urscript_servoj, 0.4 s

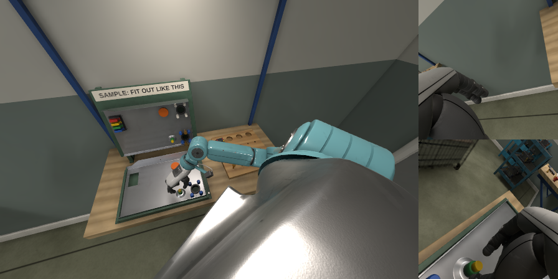R joints 7 40 -25 116 59 -67 -34, 347 -178 64, 0 0 -100, 40 92 1, 17, tips 15 25 124, 15 70 125, 7 44 69. L joints 11 65 -5 144 49 -88 49, 362 302 255, 0 0 -100, -100 0 0, 96, tips 15 12 123, 21 -106 124, 4 -106 125. Torso joints 435. Base. Head -50 46. Camera 84 -62 633, 45 -53 -72, -76 -65 0
servoj([0.1194, 0.7037, -0.4319, 2.0201, 1.0216, -1.1626, -0.5942]) # right
rq_move(209) # right
set_thumb([0.015, 0.025, 0.124]) # right
set_index([0.015, 0.070, 0.125]) # right
set_middle([0.007, 0.044, 0.069]) # right
servoj([0.1881, 1.1407, -0.0888, 2.5121, 0.8505, -1.5413, 0.8584]) # left
rq_move(0) # left
set_thumb([0.015, 0.012, 0.123]) # left
set_index([0.021, -0.106, 0.124]) # left
set_middle([0.004, -0.106, 0.125]) # left
set_torso([0.435])
set_base([0.000, 0.000, 0.0000])
set_head([-0.8693, 0.8036])

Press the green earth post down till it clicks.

servoj([0.1822, 0.6501, -0.4775, 2.0077, 0.9748, -1.2060, -0.5448]) # right
rq_move(214) # right
set_index([0.015, 0.069, 0.125]) # right
set_middle([0.007, 0.044, 0.074]) # right
servoj([0.1898, 1.1403, -0.0903, 2.5141, 0.8499, -1.5435, 0.8600]) # left
set_base([0.000, 0.000, 0.0004])
